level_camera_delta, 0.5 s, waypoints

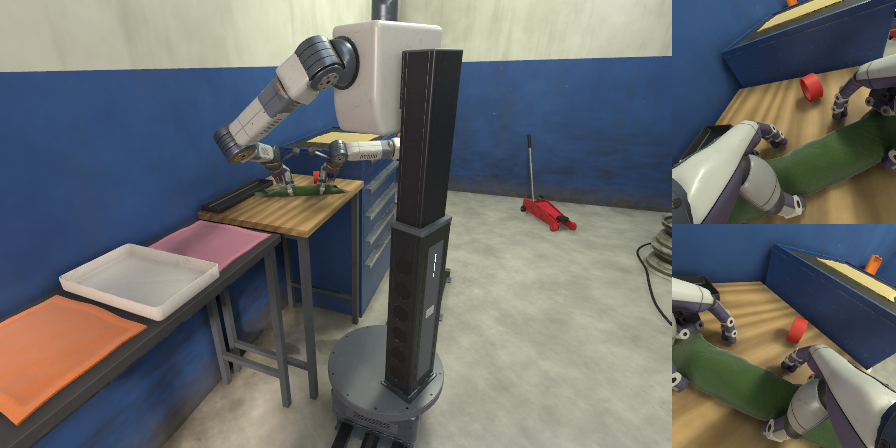R -79 485 1456, -29 96 -2, -9 -1 100, 79, tips 15 0 124, 23 93 125, 6 95 125, -10 40 66, -21 39 60. L -204 486 1446, 29 96 3, 9 1 -100, 79, tips 15 -1 124, 24 -92 125, 7 -96 125, -10 -40 66, -21 -39 60. Base. Camera 1343, -1 41 91, 100 3 0

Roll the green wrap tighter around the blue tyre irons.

R500484500499500500497t500500500i500500500m500495500r500500500l500500500 L500484499499500500496t500501500i500499500m499508500r500500500l500500500 B500500500
